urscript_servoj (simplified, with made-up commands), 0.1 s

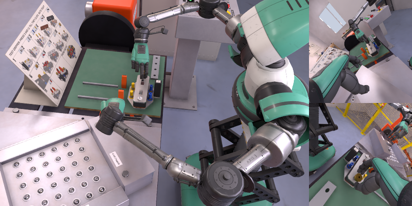R joints 106 65 -101 94 127 -70 -73, 490 -241 92, 0 -1 -100, -6 100 -1, 31, tips 15 24 124, 24 70 126, 7 71 125, -10 40 66, -22 39 60. L joints 100 47 -84 81 130 -68 -60, 561 117 179, 1 -21 -98, -4 98 -21, 67, tips 15 -6 125, 24 -88 126, 6 -88 125, -10 -40 66, -21 -39 59. Torso joints 200. Base. Camera 480 752 951, -4 -68 -73, -100 -2 7
right: servoj([1.8486, 1.1368, -1.7691, 1.6433, 2.2159, -1.2204, -1.2815])
right: rq_move(172)
right: set_thumb([0.015, 0.024, 0.124])
right: set_index([0.024, 0.070, 0.126])
right: set_middle([0.007, 0.071, 0.125])
right: set_ring([-0.010, 0.040, 0.066])
right: set_little([-0.022, 0.039, 0.060])
left: servoj([1.7390, 0.8289, -1.4590, 1.4185, 2.2644, -1.1799, -1.0509])
left: rq_move(77)
left: set_thumb([0.015, -0.006, 0.125])
left: set_index([0.024, -0.088, 0.126])
left: set_middle([0.006, -0.088, 0.125])
left: set_ring([-0.010, -0.040, 0.066])
left: set_little([-0.021, -0.039, 0.059])
set_torso([0.200])
set_base([0.000, 0.000, 0.0000])

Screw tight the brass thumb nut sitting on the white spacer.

right: servoj([1.8236, 0.9518, -1.7529, 1.4418, 2.2628, -1.5359, -1.7174])
right: set_little([-0.021, 0.039, 0.059])
left: servoj([1.7366, 0.8284, -1.4594, 1.4171, 2.2655, -1.1796, -1.0529])
left: rq_move(75)
left: set_ring([-0.010, -0.040, 0.065])
set_base([0.000, 0.000, 0.0003])
